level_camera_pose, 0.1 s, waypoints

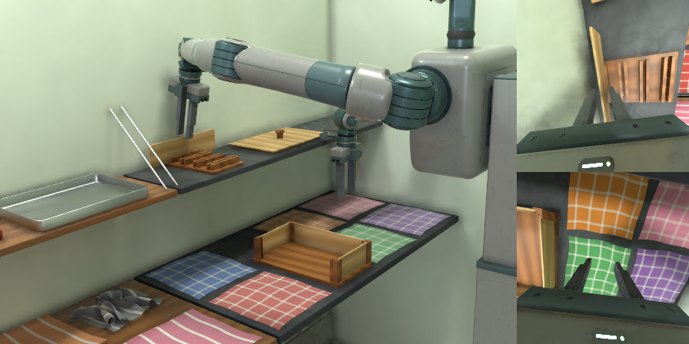R 280 659 2047, 0 100 0, 64 0 77, 55. L -243 392 1876, -17 97 14, 76 22 -61, 30. Base. Camera 816, -1 27 96, 100 4 0
R570665762500600500564500577055 L439598719483597514576522439030 B500500500

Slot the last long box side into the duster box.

R570665762500600500565500576055 L439600719483597514576523439030
